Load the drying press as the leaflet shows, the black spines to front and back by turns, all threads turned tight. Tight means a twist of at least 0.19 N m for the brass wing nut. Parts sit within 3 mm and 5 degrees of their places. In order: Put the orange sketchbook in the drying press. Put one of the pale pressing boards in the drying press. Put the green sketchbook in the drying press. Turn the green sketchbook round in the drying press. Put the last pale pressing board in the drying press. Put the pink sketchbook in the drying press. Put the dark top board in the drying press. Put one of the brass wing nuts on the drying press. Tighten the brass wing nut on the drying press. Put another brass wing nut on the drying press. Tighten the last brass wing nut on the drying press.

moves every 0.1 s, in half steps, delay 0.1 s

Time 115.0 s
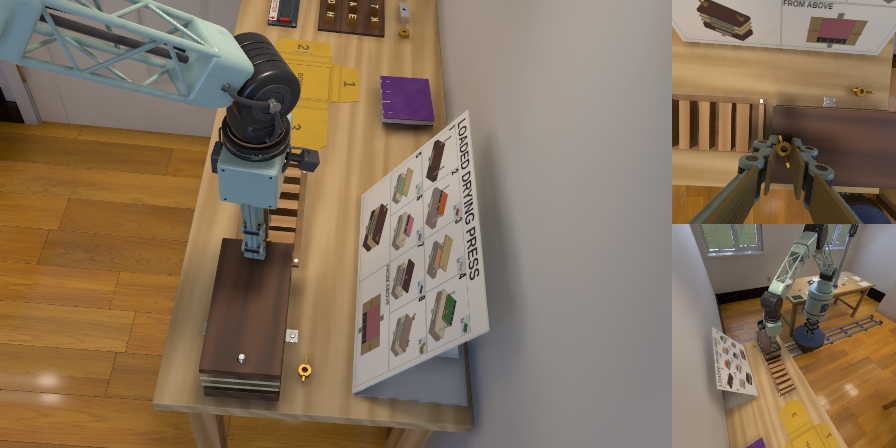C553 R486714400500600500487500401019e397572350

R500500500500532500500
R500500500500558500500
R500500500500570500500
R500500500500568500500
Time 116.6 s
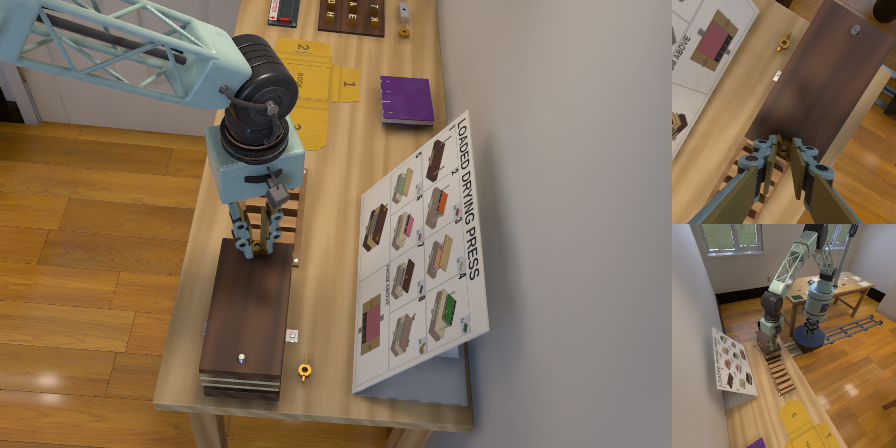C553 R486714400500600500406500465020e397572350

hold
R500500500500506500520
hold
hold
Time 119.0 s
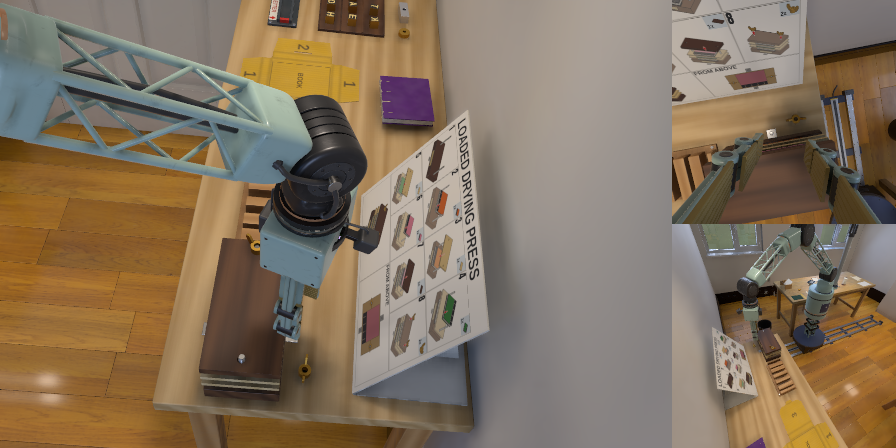C553 R506711364499600500471500404063e408575329

R515596472499474497500
R510590480499482497500
R506568490
R502542497501496498500
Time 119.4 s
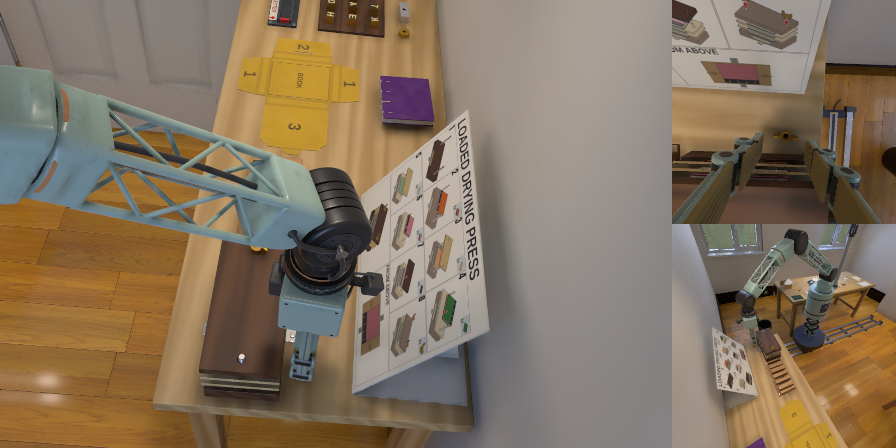C553 R509731359499600500488500401063e415586328

R500516500
hold
hold
hold
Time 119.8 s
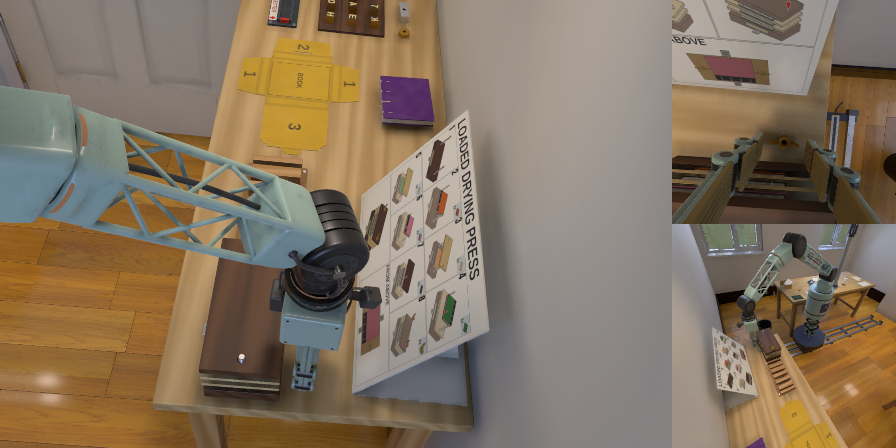C553 R509735358499600500489500401063e415586328

hold
R500506500
R500514500
R500524500
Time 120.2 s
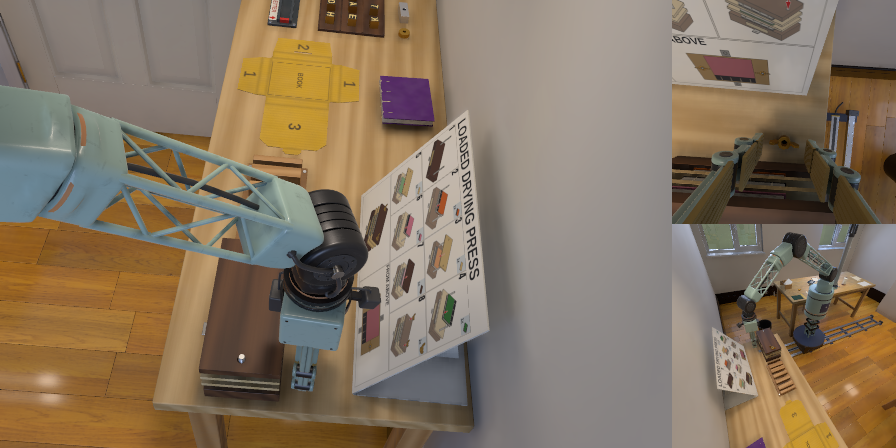C553 R509737358500600500489500401063e415587328

R498528499498498499500
R500524500
R499514502500500500500
R500506500
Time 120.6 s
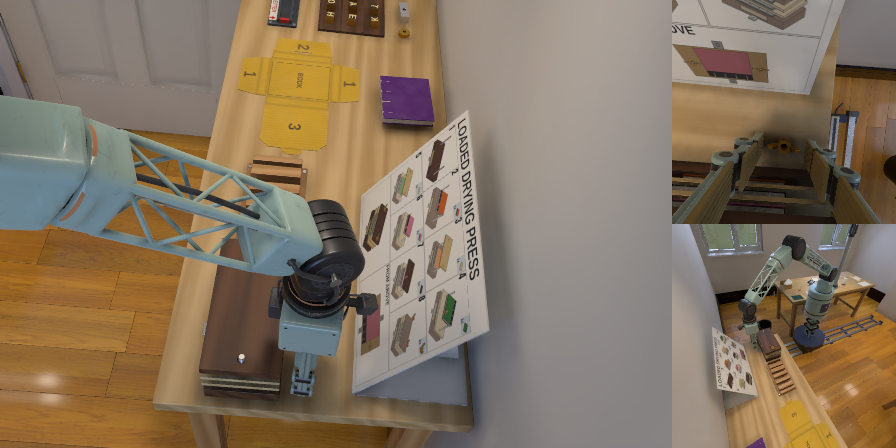C553 R509741358500600500489500401063e416590329

hold
R500500500500500500472
hold
hold
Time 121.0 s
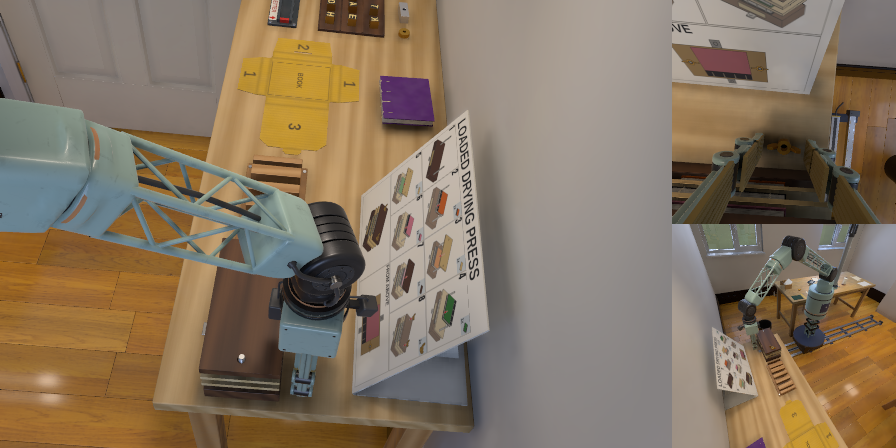C553 R509741358500600500489500401050e417590328

hold
hold
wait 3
R500488500
R500470500
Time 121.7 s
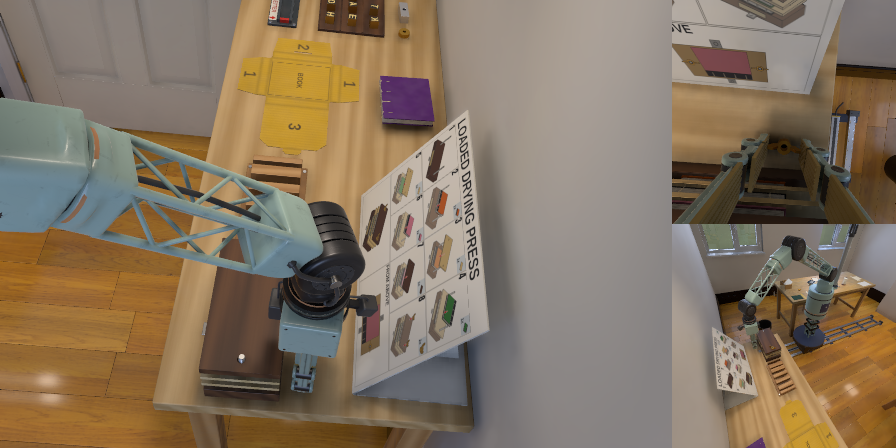C553 R509741358499600500489500401047e416589328

R498442499
R496422500
R489406498500498500500
R484400495
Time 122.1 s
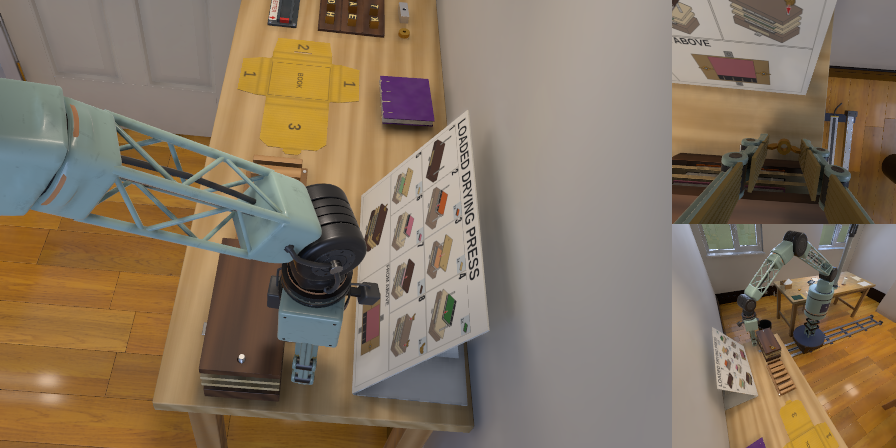C553 R508725358501600500490500401047e411579327

R476400492499496502500
R468406491
R454416487500496504500
R441432482500494504500
